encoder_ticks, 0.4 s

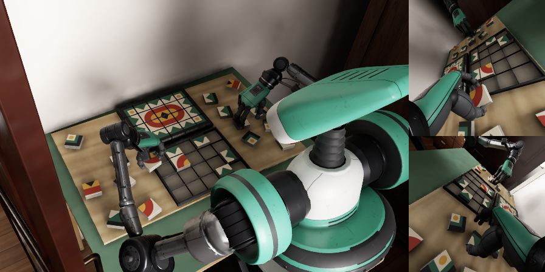R joints 54 43 -36 93 91 -87 -60, 511 -169 69, 1 3 -100, -5 100 2, 57, tips 15 10 124, 24 83 126, 7 82 125, -10 40 66, -21 39 60. L joints 36 36 -9 101 74 -94 -50, 505 221 67, 2 -1 -100, -26 96 -2, 45, tips 15 -16 124, 24 -76 125, 6 -76 125, -10 -43 56, -22 -42 51. Torso joints 183. Base. Camera -258 570 1070, 56 -40 -72, -52 -85 7
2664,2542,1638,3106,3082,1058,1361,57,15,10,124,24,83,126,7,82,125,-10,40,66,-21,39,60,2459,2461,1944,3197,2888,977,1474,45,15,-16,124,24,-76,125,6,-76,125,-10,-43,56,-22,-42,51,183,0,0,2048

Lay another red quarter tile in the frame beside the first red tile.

2729,2529,1645,2910,3093,994,1201,58,15,10,124,24,83,126,7,82,125,-10,40,66,-21,39,60,2416,2418,1881,3334,2887,950,1498,30,17,-36,120,22,-66,123,6,-65,122,-10,-43,56,-21,-42,51,184,0,0,2048
